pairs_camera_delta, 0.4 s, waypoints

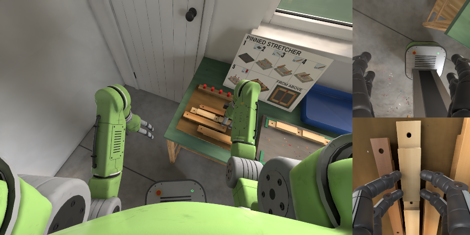R 273 18 796, 0 48 88, -42 80 -43, 29, tips 18 -23 146, 18 22 146, -18 22 146, -18 -22 146. L -180 72 644, 0 48 88, 100 -4 2, 126, tips 18 74 147, 18 -74 147, -18 -74 147, -18 74 147. Base. Camera 745, 0 -48 -88

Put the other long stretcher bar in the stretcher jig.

R: position x=-1 y=+0 z=-9 rotation rx=+0.0 ry=+0.0 rz=+0.0 grip=+1 thumb thumb_x=+0 thumb_y=+0 thumb_z=+0 index index_x=+0 index_y=+1 index_z=+0 middle middle_x=+0 middle_y=+1 middle_z=+0 ring ring_x=+0 ring_y=+0 ring_z=+0 | L: position x=+1 y=-1 z=+0 | base forward=+0 left=+0 turn_left=+0.0
